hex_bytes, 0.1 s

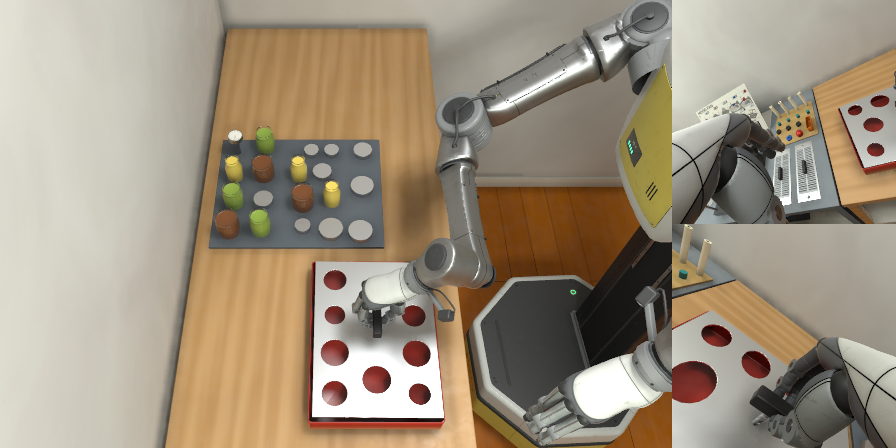R 82 1159 536, -5 100 -1, -100 -5 0, 13, tips 16 37 134, 26 66 135, 7 66 135, -11 47 60. L 342 907 279, 0 100 0, 94 0 34, 104, tips 9 10 133, 25 -112 135, 6 -113 135, -11 -113 131. Base. Camera 1268, 0 83 55, 100 0 0

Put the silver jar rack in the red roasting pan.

8048128288387E17FFFF3800800800800800800800800800800800800800800800800800800000800800800800800800800800800800800800800800800
